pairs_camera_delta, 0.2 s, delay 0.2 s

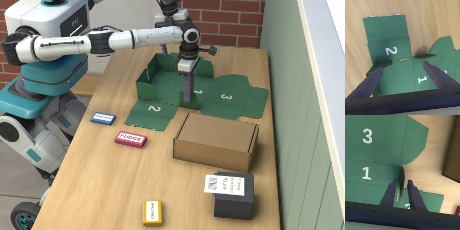R 61 -71 1920, 1 83 56, -30 54 -78, 29. L 30 -265 2117, 22 84 49, 93 -3 -37, 118. Base. Camera 1869, 1 -82 -57

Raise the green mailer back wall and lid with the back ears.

R: position x=+13 y=+4 z=-1 rotation rx=-0.4 ry=+0.5 rz=-0.8 grip=-3 | L: position x=-2 y=+10 z=+9 rotation rx=+0.1 ry=+0.5 rz=-0.5 grip=+2 | base forward=+0 left=+0 turn_left=+0.0
